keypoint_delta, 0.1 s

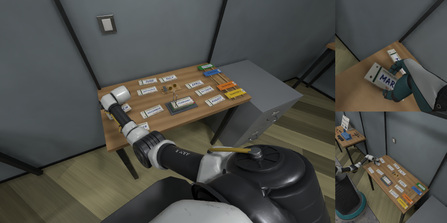R -287 629 530, 0 100 0, -64 0 77, 52, tips 15 13 124, 24 80 125, 7 81 125, -10 40 60, -21 40 55. Base. Head -34 49. Camera 662, 1 77 64, 100 -2 0

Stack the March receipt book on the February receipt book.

R500498499491500512510500488t501508499i500495500m500496499r500500499l500501498 B500500500 E500500
